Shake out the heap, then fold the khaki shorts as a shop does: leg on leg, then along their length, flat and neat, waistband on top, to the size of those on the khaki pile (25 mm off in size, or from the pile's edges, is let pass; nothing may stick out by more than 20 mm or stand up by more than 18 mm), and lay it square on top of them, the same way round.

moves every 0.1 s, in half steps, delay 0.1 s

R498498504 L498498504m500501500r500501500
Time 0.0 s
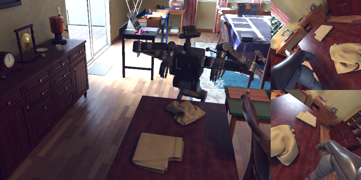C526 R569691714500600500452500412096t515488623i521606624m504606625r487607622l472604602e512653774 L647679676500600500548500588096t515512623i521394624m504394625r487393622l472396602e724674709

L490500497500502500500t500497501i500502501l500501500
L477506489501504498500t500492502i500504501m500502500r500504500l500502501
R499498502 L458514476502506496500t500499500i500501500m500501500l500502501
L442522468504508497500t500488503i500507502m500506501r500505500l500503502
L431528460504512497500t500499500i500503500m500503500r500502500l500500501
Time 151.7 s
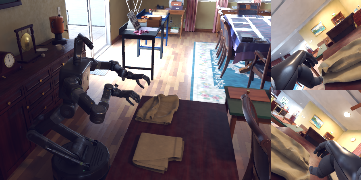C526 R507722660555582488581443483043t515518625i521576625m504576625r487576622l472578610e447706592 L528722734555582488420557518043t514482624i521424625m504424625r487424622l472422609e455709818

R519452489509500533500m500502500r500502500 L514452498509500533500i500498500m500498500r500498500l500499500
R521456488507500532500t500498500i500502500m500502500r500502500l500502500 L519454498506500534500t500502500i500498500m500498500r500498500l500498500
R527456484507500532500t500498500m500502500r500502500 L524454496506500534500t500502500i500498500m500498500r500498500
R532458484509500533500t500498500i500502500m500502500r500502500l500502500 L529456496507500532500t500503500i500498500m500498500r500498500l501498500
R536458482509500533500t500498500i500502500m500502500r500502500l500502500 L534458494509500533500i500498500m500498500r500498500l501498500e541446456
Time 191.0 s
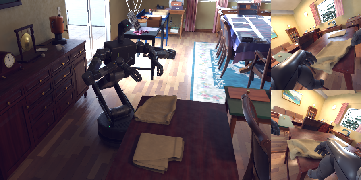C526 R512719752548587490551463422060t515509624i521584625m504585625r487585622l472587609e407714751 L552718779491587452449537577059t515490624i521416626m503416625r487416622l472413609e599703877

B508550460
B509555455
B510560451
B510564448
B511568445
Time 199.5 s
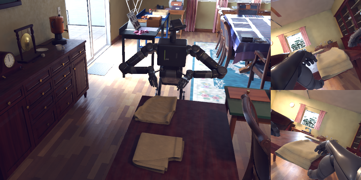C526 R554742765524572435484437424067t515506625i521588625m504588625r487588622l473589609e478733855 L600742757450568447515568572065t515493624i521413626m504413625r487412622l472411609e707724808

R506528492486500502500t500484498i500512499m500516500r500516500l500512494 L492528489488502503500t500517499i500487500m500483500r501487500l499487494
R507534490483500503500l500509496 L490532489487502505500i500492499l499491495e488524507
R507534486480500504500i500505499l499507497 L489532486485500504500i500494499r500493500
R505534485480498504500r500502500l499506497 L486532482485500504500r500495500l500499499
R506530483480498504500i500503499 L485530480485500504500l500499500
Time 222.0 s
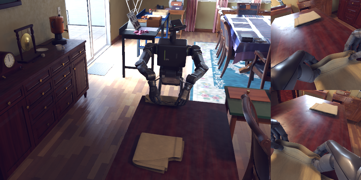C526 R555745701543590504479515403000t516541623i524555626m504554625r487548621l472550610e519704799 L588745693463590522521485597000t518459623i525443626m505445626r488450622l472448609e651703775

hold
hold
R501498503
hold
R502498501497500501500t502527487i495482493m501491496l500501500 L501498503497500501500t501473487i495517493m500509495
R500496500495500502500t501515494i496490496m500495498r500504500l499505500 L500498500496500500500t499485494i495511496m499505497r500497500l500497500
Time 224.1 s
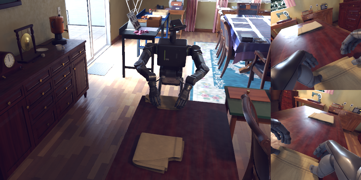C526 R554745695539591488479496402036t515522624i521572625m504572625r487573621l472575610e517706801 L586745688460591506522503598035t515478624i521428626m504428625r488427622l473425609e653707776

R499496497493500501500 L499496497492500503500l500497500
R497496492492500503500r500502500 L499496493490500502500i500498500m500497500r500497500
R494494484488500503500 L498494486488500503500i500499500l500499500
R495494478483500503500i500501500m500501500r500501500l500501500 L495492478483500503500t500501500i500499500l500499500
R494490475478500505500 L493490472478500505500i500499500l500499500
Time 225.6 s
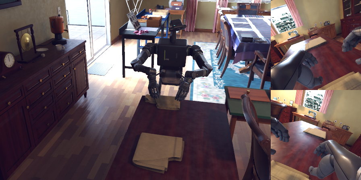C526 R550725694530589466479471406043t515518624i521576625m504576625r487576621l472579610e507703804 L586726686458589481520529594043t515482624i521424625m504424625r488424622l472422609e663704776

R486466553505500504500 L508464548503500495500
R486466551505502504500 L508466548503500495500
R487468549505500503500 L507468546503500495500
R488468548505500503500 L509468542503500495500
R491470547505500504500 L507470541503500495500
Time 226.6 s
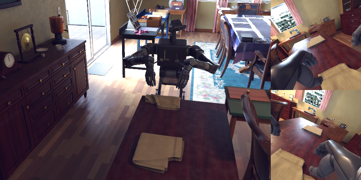C526 R544712717525593472480477405043t515518624i521576625m504576625r487576621l472579610e491698813 L590712707466593484521523595043t515482624i521424625m504424625r488424622l472422609e675699777

R494480539503500504500 L509482537e514484502
R495484533503502504500 L506484529502500496500
R499490521 L504488520
R499494511
hold
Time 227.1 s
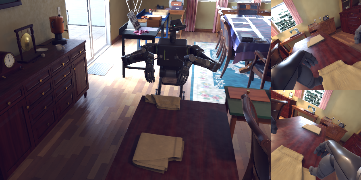C526 R542708725522594474479479405043t515518624i521576625m504576625r487576621l472579610e487697817 L591708714469594486521521595043t515482624i521424625m504424625r488424622l472422609e678696778

hold
L501498503
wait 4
R501496503
hold
hold
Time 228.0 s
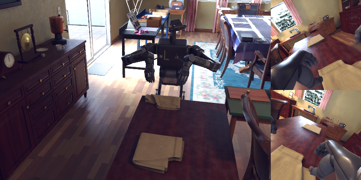C526 R542708725523594474479479405043t515518624i521576625m504576625r487576621l472579610e487696817 L591709714469594486521521595043t515482624i521424625m504424625r488424622l472422609e678696778

R502502510497500501500t500498500i500502500m500502500r500502500l501502500 L502500510496500500500t500502500i500498500m500498500r500498500l500498500
R502508519492500503500t500497500r500503500 L504506520493500501500t500503500
R504514529487500505500t500496500i500504500m500504500r500504500l500504500 L505514531488500503500t500504500i500496500m500496500r500496500l500496500
R507518537484500506500i500502500m500502500r500502500l500502500 L507516537483498503500t500502500i500498500m500498500r500498500l500498500
R506522543484500506500t500495500i500505500m500505500r500505500l500505500 L507522541481498502500t500505500i500495500m500495500r500495500l500496500
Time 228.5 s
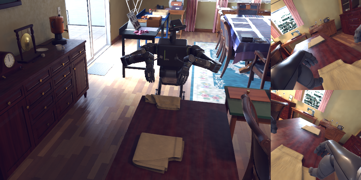C526 R543711729520592467480471407050t515514624i521579625m504580625r487580621l472582610e483700821 L592711719468592478520529593050t515486624i521421625m504420625r488420622l472418609e683699780

R506524543481500507500t500498500i500502500m500502500r500502500l500502499 L506522543480498504500t500502500i500498500m500498500r500498500l500498500
R506526543481500507500t500494500i500506500m500506500r500506500l500505500e480524533 L506526543480500504500t500506500i500494500m500494500r500494500l501496500
R507528541481500507500t500498500i500502500m500502500r500502500l500502500e483524532 L507526541479500503500t500502500i500498500m500498500r500498500l500498500
R504526538481502507500t501493500i500507500m500506500r500507500l500505499e485526531 L506526538479500501500t500507500i500493500m500494500r500493500l500494500
R505528536481502507500t501498500i500502500m500502500r500502500l500501500e488530530 L505528536479500501500t500502500i500498500m500498500r500498500l500497500
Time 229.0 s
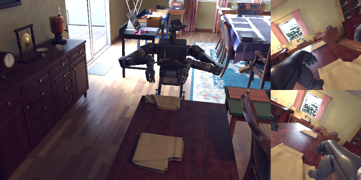C526 R544717739515586452481455413062t515509624i521585626m504585625r487586621l473586610e478706829 L594717728466586462519546587061t515491624i521415626m504415625r488414622l472412609e690708786

R504528533480500506500t500493500i500506500m500506500r500506500l500507498 L505528531480498504500t500507500i500494500m500494500r500494500l501497500
R504528529480500506500t500497500i500502500m500502500r500502500l500505499 L504528529480498504500t500503500i500498500m500497500r500498500l500498500
R502528528480500506500t500494500i500506500m500506500r500506500l500506498 L504528529480500504500t500506500i500494500m500494500r500494500l500495498
R502528528480502506500t500497500i500503500m500503500r501503500l500503499 L505528527479500503500t500503500i500497500m500497500r500497500l500496499
R501528525481502507500t500495500i500505500m500506500r501506500l500505498 L504528524479498503500t500506500i500494500m500495500r500494500l500495498
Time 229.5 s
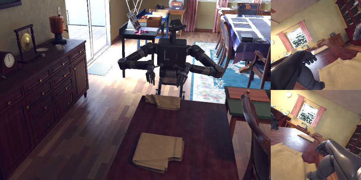C526 R544725746510577437483439423076t515501625i521593626m504592625r487593621l472595607e476715837 L595725735464577447517561577076t515499625i521408626m503408626r488407622l472406607e693717792

R502528523481502507500m500503500r500503500l500502499 L502528523479498503500t500503500i500497500r500497500e507534521
R502530523480500506500t500495500i500505500m500505500r500505500l500504498 L502530523480498504500t501505500i500495500m501495500r500495500l499495498
R502532523480500506500t500497500r500503500l500502499 L503532521480500504500
R501532521480502506500t500496500i500504500m500505500r500504500l500504498 L503532521480500504500t500504500i500496500m500496500r500496500l500497498
R501532521480502506500t500497500r500503500e504528524 L504534520479498503500t500503500m500497500r500497500l500498499
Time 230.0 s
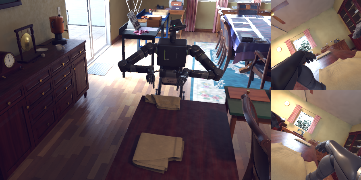C526 R544732751506565424486426435089t515495624i521599626m504599625r488599622l472599605e477724844 L595732740463565434514575565089t515505625i521401626m504402626r487401622l472401605e695726798

R502536519480500506500t500496500i500503500m500504500r500504500l500503499 L504536520479498503500t500504500i500497500m500496500r500496500l500497498
R502538519481500507500i500503500r500503500l500502499 L502538519480500504500i500497500m500496500
R503542517482502505500t500498500 L503542517483500503500l500497498e501528525
R504544515485500504500t500498500i500501500m501502500r500502500l500502499 L503544517485500504500t500501500i500499500r500498499l499496498e500526522
R505546513488500503500 L505544513488500503500l499496498e499524521
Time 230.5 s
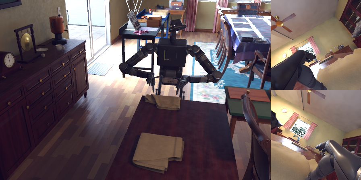C526 R545742755503552415489416448096t515490624i521602625m504603625r488604622l472602604e479731850 L596742744462552424511585552096t515509624i521398625m504397626r487397622l473400605e695735805

R503542512488500503500i500502499 L503542512488500503500t500501500m500499500e497524521
R504534511490500502500m500501500 L502536510490500502500t500501500i500499500
R503528508493500501500 L503528508493500501500
R502514505 L502514505
hold
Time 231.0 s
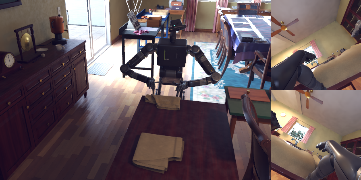C526 R545751757502546411490412454096t515490624i521604625m504604625r487605622l472603603e481736853 L596751746461546420510588546096t515510624i521397625m504396626r487395621l472398603e695739809

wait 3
L500496500
hold
L500496500
hold
hold
R500502500 L502502501
R500508500 L500508500
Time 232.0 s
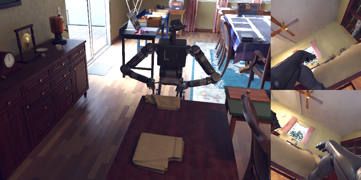C526 R545751757502546411490412454096t515490624i521604625m504604625r487605622l472603603e481736853 L596750745461546420510588546096t515510624i521397625m504396626r487395621l472398603e695739809

R501514498 L498514499
R499516497 L498518499
R498518495 L497518496499500502500
R499518493499500502500 L498520495
R500516491 L497516492
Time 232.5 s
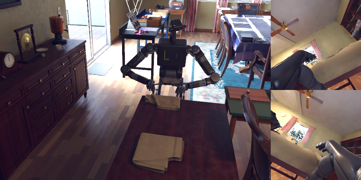C526 R545755755502546411490412454096t515490624i521604625m504604625r487605622l472603603e482737853 L596755744461546420510588546096t515510624i521397625m504396626r487395621l472398603e694741809

R500512491 L498514490
R498508490 L496508489
R497506488 L497504488
R496504485e503496488 L496502485
R495502482e502496486 L497502483
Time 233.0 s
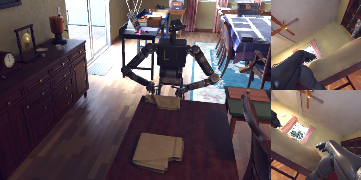C526 R544758752502546411491412454096t515490624i521604625m504604625r487605622l472603603e484739851 L595758741461546420509588546096t515510624i521397625m504396626r487395621l472398603e691742809

R494500480e504498487 L495502482
R496502480e505500489 L496502480
R496500480e506500487 L495498478
R496498480 L497498479
R495496478 L495498478
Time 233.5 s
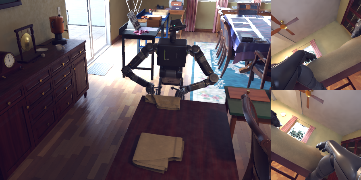C526 R543759746502546411491412454096t515490624i521604625m504604625r487605622l472603603e485738848 L593759735461546420510588546096t515510624i521397625m504396626r487395621l472398603e689742807

R495494478 L495494478e489492486
R494494480 L495492478
R495490482t500501501i500499501m500499500r500499500l500499500 L496490480t500499501i500499500m500501500r500501500
R497486488 L496490489
R499484493t500503501i500497501m500498500r500497500l500499501 L498484495t500497501i500501500m500502500r500503500l500501501
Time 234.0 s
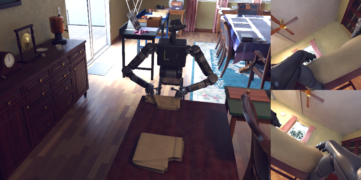C526 R542757741502546411491412454096t515490623i521603625m504604625r488604622l472602603e486737846 L592758730461546420510588546096t515511623i521397625m504396626r487396621l472398603e687740804

R500480500t500505501i500496501m500499500r500494500l500496502 L502480501t500495502m500501500r500506500l500504502
R502478505t500510502i500494501m500498500r500494500l500495503 L503476504t500489503i500505502m500503500
R503476508t500503500i500497500m500496500r500498500l499500500 L503476508t500497500i500504500m500504500r500502500l500502501
R502478510t500505501i500498500m500498500r500497500l500499501 L502478510t500495501i500504501m500501500r500502500l500502501
R503480512t500516502i499493501m500495500r500497500l500497502 L503478512t500484502i500508501m500503500r500502500
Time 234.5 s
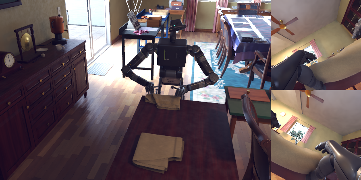C526 R542753742502546411491412454088t515496625i521597626m504600625r488598622l472598606e485736846 L592753731461546420509588546088t515505625i521403626m504400626r487402621l472402605e688739804

R503482517t500503500i500497500r500495500l500496502 L504482515t500498500i500502500m500504500r500506500l500501500
R503482517m500495500r500495500l500496502 L504482515t499495499i500506499m500510500r500506500l501504502
R502480514t500498498i500498499m500493500r500495500l500495502 L504480515t499500500i500497500m500501500r500502500l500502501
R503482512t500507499i500492499m500489500r500495500e494492499 L504482515t500485501i500505501m500503500r500502500l500504502
R504484515t500510500i500491500m500488500r500495500l500495501e494492499 L504484515t500500499i500502499m500503500r500506500l500510502
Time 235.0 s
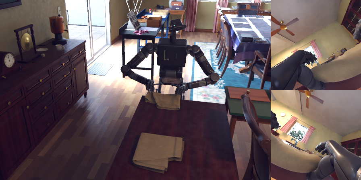C526 R543749745502546411491412454076t516501625i521592626m504592625r488591621l472592608e483735847 L593749734461546420510588546078t515499626i521406627m504406626r488407621l472405607e690738804

R504490515t499505500i500501500m500498500r500495500 L504490515t500497499i500506499m500510500l500510502
R505496518t500511500i500496500m500498500r500493500l500494500 L503494517t500498499i500505499m500512500r500506500l500505501e504496500
R504498515t499500500i500499500m500497500r500498500l500498500 L504498515t500492499i500509499m500510499r500506500l500504500
R503498512t500503500i500497500m500495500r500495500l500495500 L503498512t500491500i500504500m500505500r500505500
R503498508t500503500i500496500m500495500l500497500 Lt500498500i500504500m500502500r500505500
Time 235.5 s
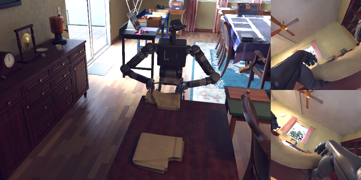C526 R543747749502546411491412454059t515510625i521585626m504582625r488583622l472584609e482734849 L594747738461546420509588546055t515489625i521418625m504420625r488417621l472418609e692738805

Rt500503500 Li500501500l500501500
Rt500503500i500496500 L501498503t500492499i500506499m500503499r500506500l500505500
Rt500508499i500496499m500497499r500496500l500496500 Lt500499500i500502500m500501500r500500501l500499500
Rt501519497i500491499m500494499r500495500l500495500 Lt500496500i500502500m500502500r500501500l500501500
Rt499500500i500499500m500501500r500501500l500501500 Lt499500500i500499500m500499500r500498500l500497500
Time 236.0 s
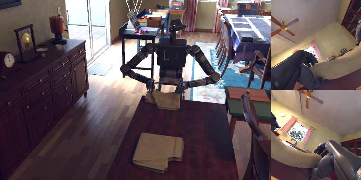C526 R544748749502546411491412454042t516520624i521577625m504577625r488577622l472578609e482735849 L594748738461546420509588546050t515487625i521422625m504422625r488421622l472419609e692738805

Rt499493500i500503500 Li500499500l500499500
Rt499488501
Rt500493500i500502500
hold
hold
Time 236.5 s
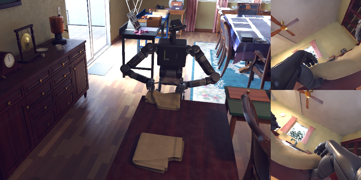C526 R544748749502546411491412454054t515511624i521580625m504580625r488580622l472582609e482735849 L594748738461546420510588546050t515486624i521421625m504421625r488421621l472418609e692738805

hold
Rt500501500 Lt500499499
Rt500502500
Rt500503500
Lt501499500
Rt500503500
R501498503498500499500t500501500r500499500l500499500 L501498503498500499500t500498500i500501500r500502500l500502500
R504500506496500500500t500506500i500497500m500499500r500494500l500495500 L501498507494500499500t500499500r500500501l500501500
R507500512490500502500t500502500i500499500r500499500l500499500 L503500512490500502500r500502500l500502500
R511502514488500503500t500506500i500497500m500498500r500496500l500496500 L502502514488500503500t500495500i500502500m500501500r500505500l500505500
R509502513486500502500t500501500i500499500r500501500l500501500 L502502514488500503500t500500501i500501500m500499500r500501500l500501500
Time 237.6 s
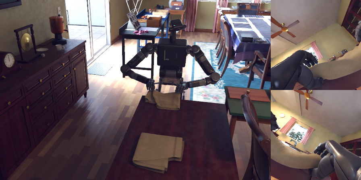C526 R544748750502543410491410457048t515516624i521578625m504579625r488576622l472578609e482736849 L594748739461543418510590542049t515485624i521422625m504421625r488421622l472420609e692739806

R508502511486502502500t500504500i500498500r500496500l500496500 L503500512488498503500t500495500i500503500m500501500r500504500l500503500
R507500508488500503500t500499500i501500500r500501500l500501500 L504500511488498503500t500499500i500501500m500502500r500499500l500498500
R508500506488500503500i500499500m500499500 L503502508488500503500t500495499i500502500m500501500r500503500l500503500
R506500505488500503500t501500500i500499500m500498500r500501500l500501500 L501500507488500503500t500490499i500505500m500503500r500503500l500503500
R508500506488500503500t501505500i500498500m500499500r500496500l500496500 L502500505488500503500t500499500i500501500m499500500r500501500l500501500
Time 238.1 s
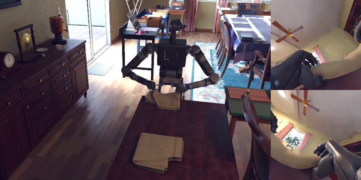C526 R546748752500532405493406468045t515517624i521576625m504578625r488576622l472578609e485739850 L595748742461533414507594532044t515482624i521424625m504422625r488425622l472423609e691741808

R505500504488500503500t500503500i500498500m500498500r500497500l500498500 L502500505488500503500t500494500i500504500m500502500r500503500l500503500
R503502504t500505499i500497500r500495500l500496500 L502502505t501486497i500508498m500505499r500504500l500504500
R501502503t501514497i500492499m500495499r500496500l501496500 L501504503t502477494i500513497m500508499
R501502503t500502500i500497500m500496500r500499500l501498500 L499502502t503474491i500514496m500509498r500504500l500504500
R501502503t500504500i500497500m500498500r500497500l500497500 L499502502t502481493i500511497m500508498r500504500l500504500
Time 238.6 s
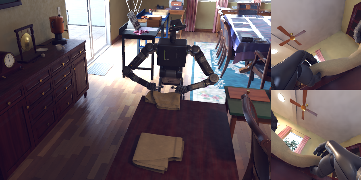C526 R547749753500525403494403475029t515527623i521570625m505573625r488570622l472573609e486741850 L595749742460525412505597525015t516463621i521436623m504430624r488431622l472429609e690742809

R502502501t501513497i499493498m500496499r500497500l500497500 L501502503t500491497i499507499m500505499r500505500l500504500
R502502501t503528491i499485496m500492498r500496500l500496500 L502504501t500493498m500504500r500505500l501504500
R501504503t503528489i499485496m500491498r500497500l500497500 L502504501t500493498i500508499l501504500
R499504502t502519492i500488497m500492499r500496500l500496500 L501504503t500489497i500509498m500504500r500504499l500504500
R499504502t502516493i500487496m500494499r500496500l500496500 L501502503m500504500r500504499
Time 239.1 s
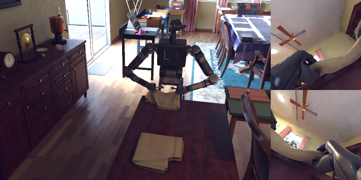C526 R547750753500525403494403475006t517543619i520563624m504565623r488566622l472568609e487741850 L595750742460525412506597525008t517460621i521438624m504435624r487435622l473435610e690743809

Rt502516493i500485496m500494499r500496500l500495500 L501502503t501484494i499512497m500506499r500505499l500502500
R501502503t502518492i499484495m500494498r500496500l500496500 L500502500t501481492i500514496m501507498l500502500
R501502503m500493498r500496500l500497500 L500502500t502480491i500515495m501507498r500505500l500502500
R501504503t501519491i500483494m500493498l500497500 L499502502t502477489i499517494m500508497l500503500
R499504502t502520490i500482494m500493498r500498500 L501502503m500508497r500505499
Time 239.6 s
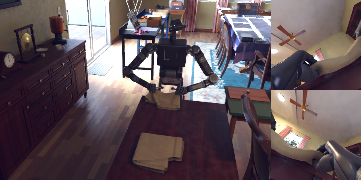C526 R547751753500525403494403475004t517543620i520563625m504562624r488560622l472562609e487742850 L595751742460525412505597525006t517459622i521439625m504438624r487439622l472439609e690743809

Rm500493498r500498500l500498500 L501504503t502476488i499517493m500508497l500502500
R501502503t501521490i499482494l500498500 L501504503i500518493
R502502501m500492497r500498500 L501504503l500501500
R502504501t502522489i499481493 Lm501508497r501503499
Rt502523489l500499500
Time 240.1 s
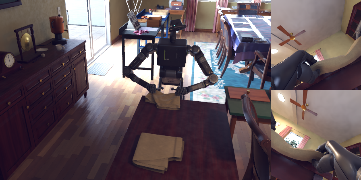C526 R547753753500525403494403475004t517543621i521562625m504561624r488557622l472559609e488742850 L595753743460525412506597525005t517459622i521439625m504439625r487441622l472441609e689744810

Rm501492497r500499500 Lt502475488l500501500
Ri501480493
Rr500499500l501499500 Lr500504500
Rt502523488m500491496r500499500 Li499519493m500509497
Rt501524488i498479492r500499500l500499500 Lr500504499
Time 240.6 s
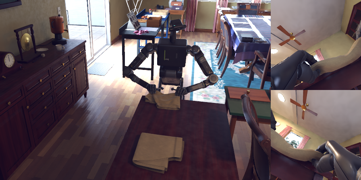C526 R547753753500525403494403475004t518543622i522562626m504561625r488555622l472558609e488742850 L595753743460525412506597525005t518459622i521439625m504439625r487441623l472442609e689744810

Rl500499500
Rr500499500 Lt501474487i498519493m500509496l500501500
Rl500499500
hold
Li499520492m501509496r501503499
R499492502503500499500 L500494500503500499500t502473487
R498484499505500498500 L501486498505500498500
R497472496510500498500e485482495 L500474496510500498500r500504499l500501500e511484490
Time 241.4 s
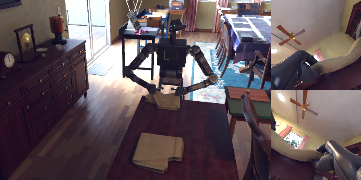C526 R547752753500526404494404474004t518543622i521562626m503560625r488554622l472556609e488742850 L595752742460527412506596527005t518459622i522440626m504439625r487442622l472443609e689744810

R497464496514500498500m501491497 L500464496514500498500m500510496
R498458495520500496500 L499458493517500497500
R496454494520500494500t501525488 L499454493520500496500
R496452494520500494500t501526487i499479492m501491496r500499500l500499500 L501452494520500494500
R496452494520500496500 L499454493522502495500
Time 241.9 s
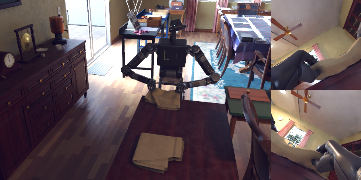C526 R546743751502542409490410458003t518542622i521562626m504559625r488554622l472556609e483736849 L595743740461542418509590542005t518460623i522440626m504440625r487444622l472444609e693738806

R497454492521500497500i498478492 L500454491521502497500e508468475
R497454492522500495500m500490496 L500454491521500497500t501472486e505464471
R497454492522500495500r500499500 L500456491520500494500
R497456492520500494500t502527486i501478491l500499500e489462472 L497456492520500494500
R497456492520500496500 L497456492520500494500i498520492
